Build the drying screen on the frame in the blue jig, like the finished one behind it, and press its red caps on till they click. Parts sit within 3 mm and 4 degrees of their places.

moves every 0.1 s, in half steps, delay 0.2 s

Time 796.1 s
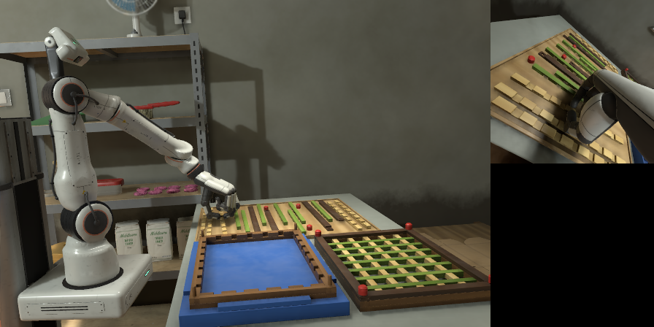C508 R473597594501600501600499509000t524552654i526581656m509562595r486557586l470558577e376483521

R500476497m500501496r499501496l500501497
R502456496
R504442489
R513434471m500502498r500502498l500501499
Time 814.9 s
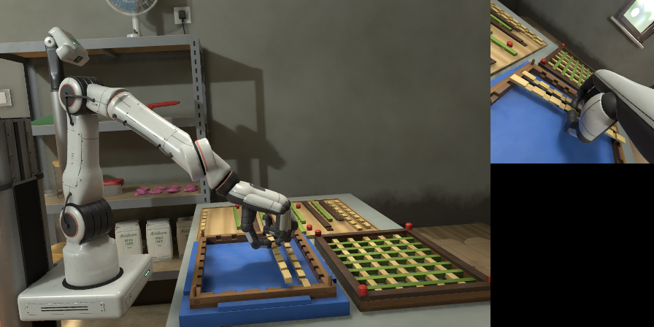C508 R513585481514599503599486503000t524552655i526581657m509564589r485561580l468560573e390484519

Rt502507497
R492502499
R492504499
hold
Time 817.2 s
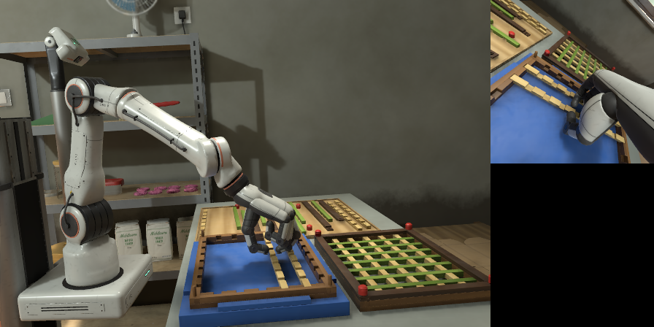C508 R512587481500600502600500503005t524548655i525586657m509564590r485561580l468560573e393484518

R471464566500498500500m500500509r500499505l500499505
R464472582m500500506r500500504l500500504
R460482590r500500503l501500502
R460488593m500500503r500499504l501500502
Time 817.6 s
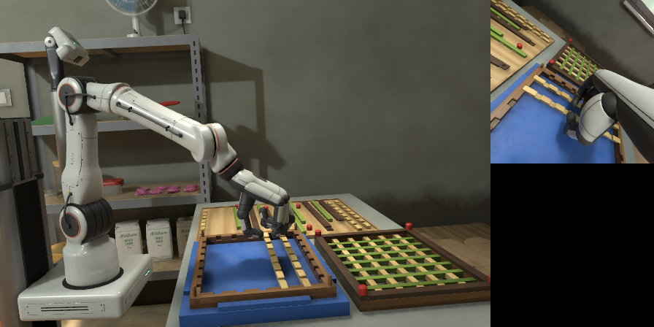C508 R507579493501600502600499503006t524547655i525587657m509561602r486557588l469557580e382483524

R461492594r500500503l501500502
R461494597501498502500r500500503l500500502
R463498596
R464500595500498500500r500500502l501499501
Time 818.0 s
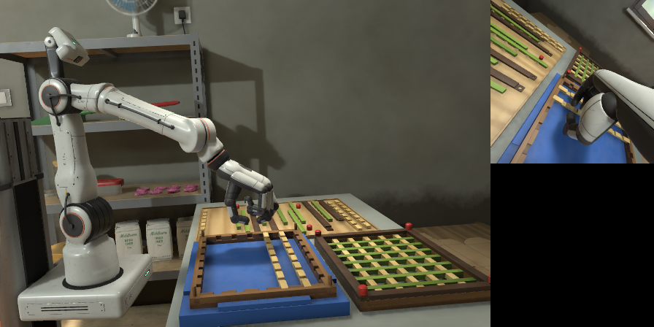C508 R498577516501600502600499504006t524547655i525587657m509561605r486557592l469557583e367484527

R464500598l501499501
R466498596
R466498596
R464500598
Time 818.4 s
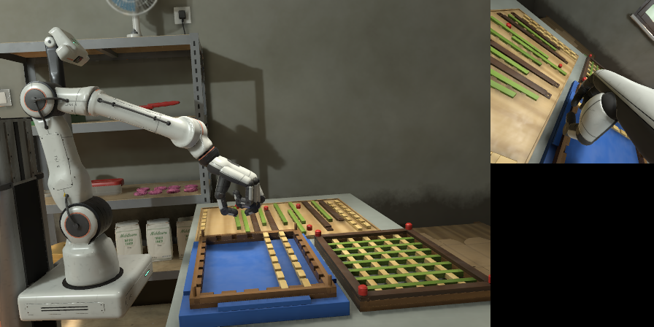C508 R491577534501600501600499504006t524547655i525587657m509561605r486557594l470556584e357486523

R464500595501498502500
R463502596
R459504594
R453506591
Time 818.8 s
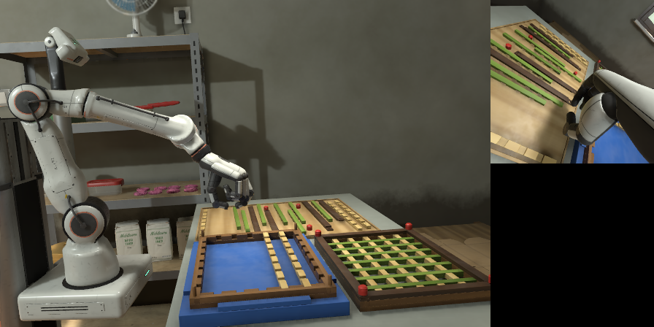C508 R483577556501600500600499505006t524547655i525587657m509561605r486557594l470556584e355487515

R447510586
R442514580501498502500
R438526572
R439536561
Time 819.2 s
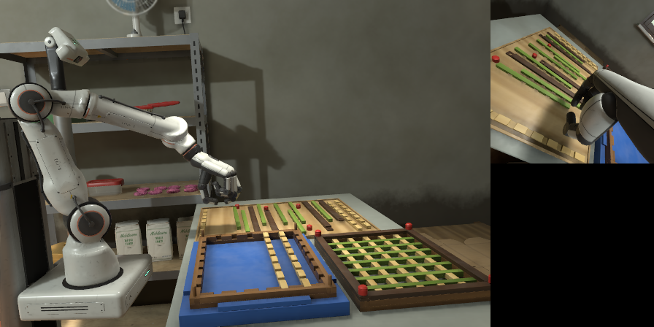C508 R471578576501600500600499505006t524547655i525587657m509561605r486557594l470556584e359487508

R449546545
R463552528501498502500
R476550509
R487538497
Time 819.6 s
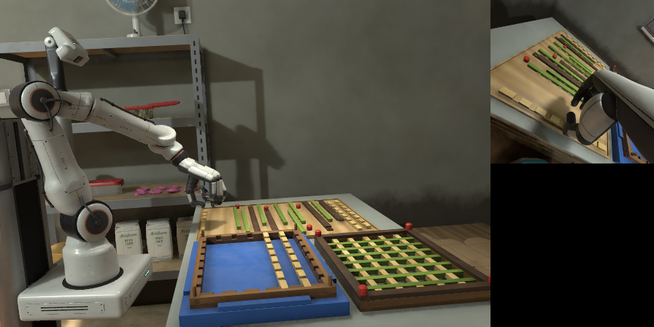C508 R459587588502600500600498505006t524547655i525587657m509561605r486557594l470556584e365486507

R495520494
hold
hold
hold
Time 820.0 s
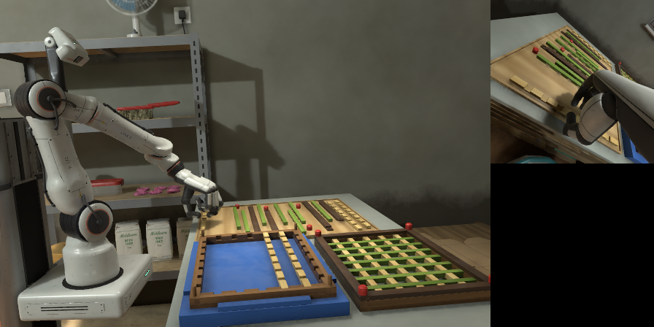C508 R457594588501600500600499506006t524547655i525587657m509561605r486557594l470556584e365486507

R500508503
R498516504501502502500
R498518501
R500514500
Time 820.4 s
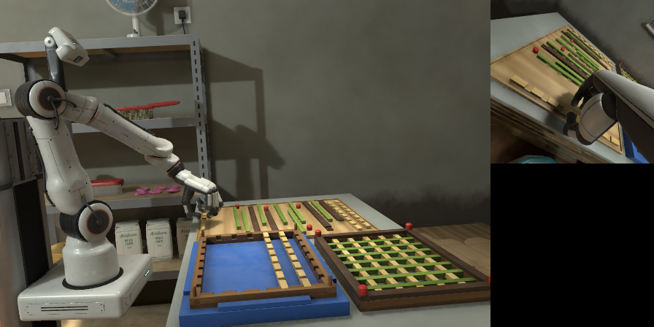C508 R457596589500600501600500505006t524547655i525587657m509561605r486557594l470556584e367486509

R500510497
hold
hold
R500498500t500503500i500497500
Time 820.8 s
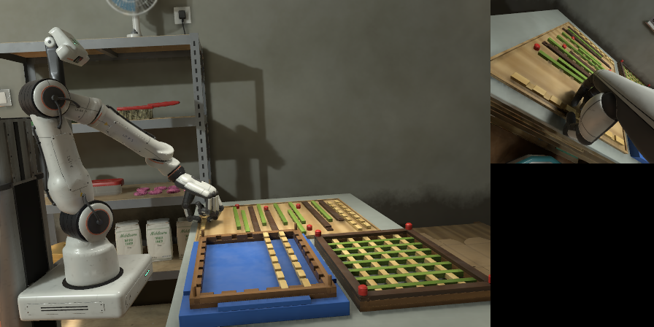C508 R457598589500600501600500505006t524547655i525587657m509561605r486557594l470556584e367485510

Rt500505500i500494500
hold
Rt500504500i501494500
Rt500499500i500499499
Rt501501498i501496497m500500499r500500499l500500499
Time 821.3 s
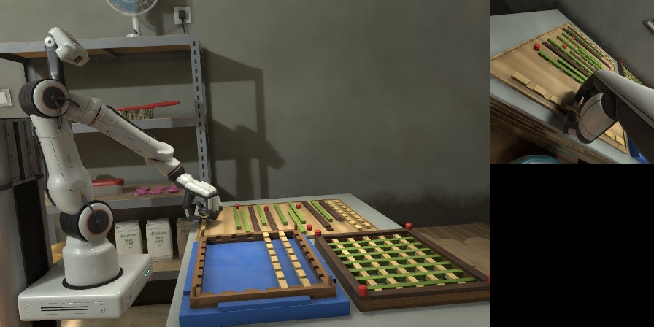C508 R457598589500600501600500505000t524551655i525582658m509561605r486557594l470556584e367485510

Rt501502498m500500496r500500496l500500497
Rt501504498i501496498m500499495l501500496
Rm500500495r500500496l501501496
Ri500496499m500500496r500501496l501501497
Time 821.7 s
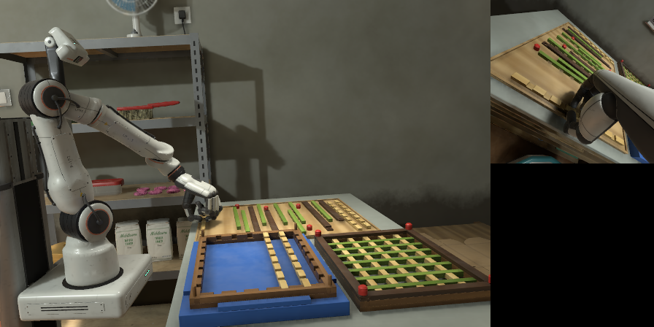C508 R457598589500600501600500505000t525551654i526580656m509561603r486557592l470556582e367485510

Rt500505498m500500496r500501496l500501497
R500498500i501495498m500500496r500501496l500501497
R503484503t501507497i501494497m500500496r500501496l500501497
R507468505
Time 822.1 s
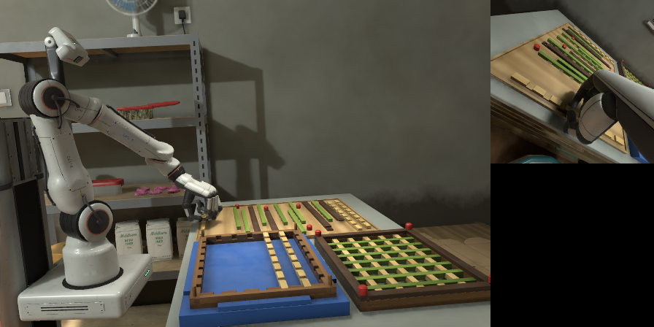C508 R457597589500600501600500505000t524551654i526580656m509561597r486557587l470557578e367485510

R514448504t501508497i501493497m500501496r500501497l500501497
R523436499500500497500r499501497l500501497
R536432481
R548438458500500497500m500501497r499502498l500501498
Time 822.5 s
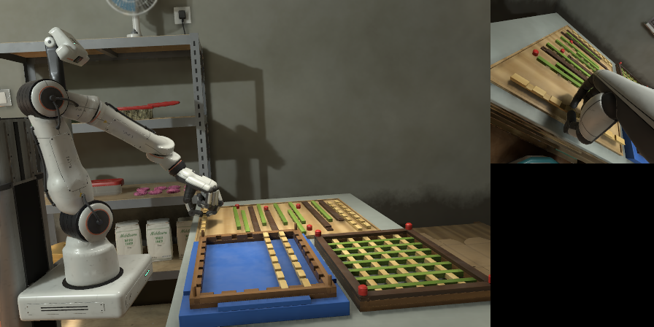C508 R460587590501600501600499505000t524551655i526580657m509562592r486559582l469559574e365486508

R559452440
R563470429499500496500
R564484418t501508496m500501499r500501499
R559490415499500496500
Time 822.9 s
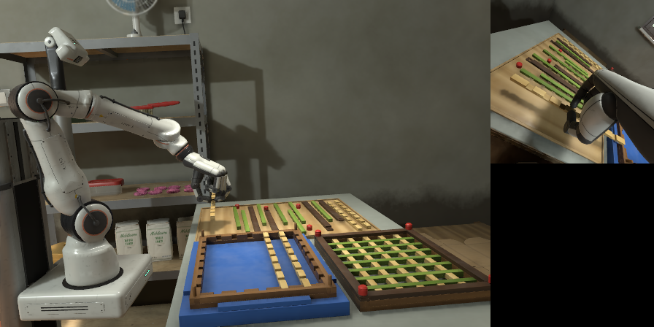C508 R471577580502600501600498506000t524551655i526580657m509563589r485560580l469560572e359487509

R552496410501500494500
R544500403
R537500401498502494500
R532500398498502494500
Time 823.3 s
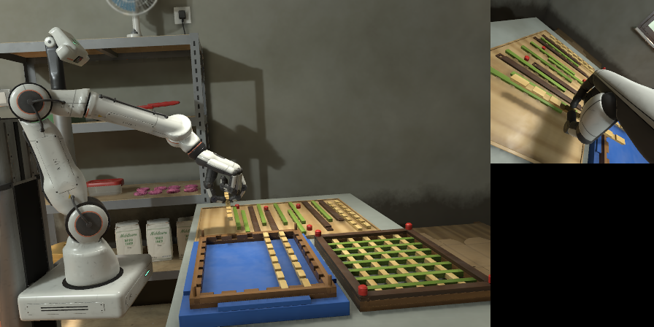C508 R484575559505600502600495506000t524551655i526580657m509564589r486561580l469560572e355487516

R525500396
R520500395499500496500
R518500397
R517502395497502497500
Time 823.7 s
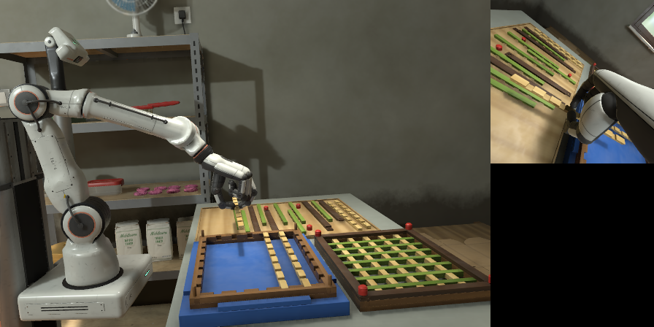C508 R491575536508600502600492506000t524551655i526580657m509564589r486561580l469560572e354487524

R517502395496502495500
R515502396498500494500
R517502395
R518502397497500497500
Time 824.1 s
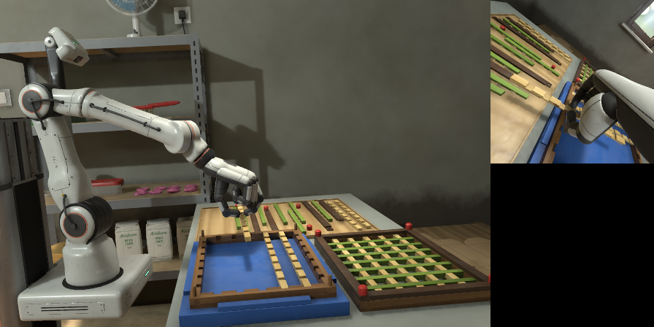C508 R495575514511599502599489506000t524551655i526580657m509564589r486561580l469560572e360485530

R519506398497500497500
R519510404499500496500
R518516418499502496500
R515522433497502497500
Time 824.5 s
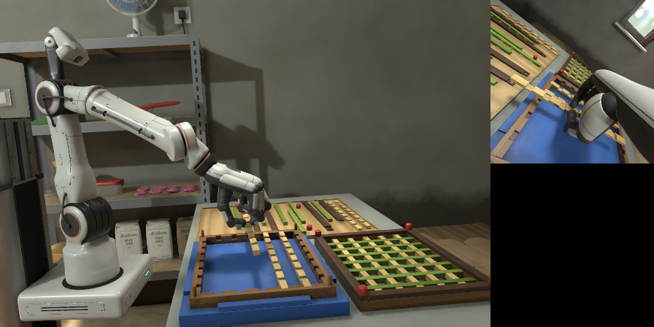C508 R500576491513599502599487506000t524551655i526580657m509564589r486561580l469560572e373483528

R508528457497500497500
R502530480
R499518496
R498504501
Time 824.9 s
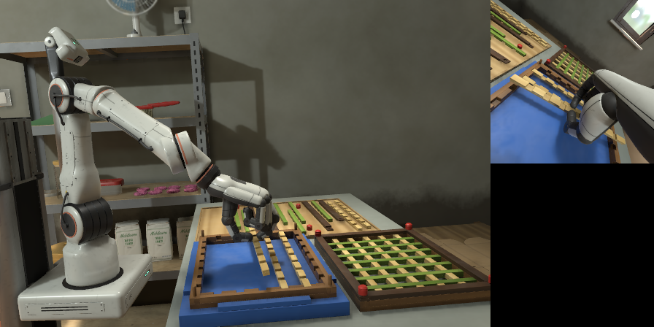C508 R502582480515599502599485506000t524551655i526580657m509564589r486561580l469560572e381483524

hold
hold
hold
hold
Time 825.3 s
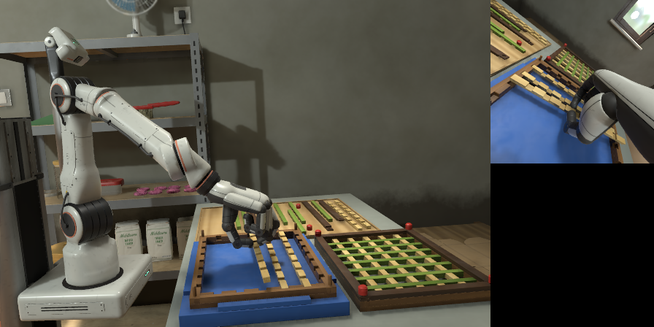C508 R502583481515599501599485506000t524551655i526580657m509564589r486561580l469560572e381483524

R498498501
hold
hold
R498500501
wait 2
R499506498501502502500
R499514498504504502500
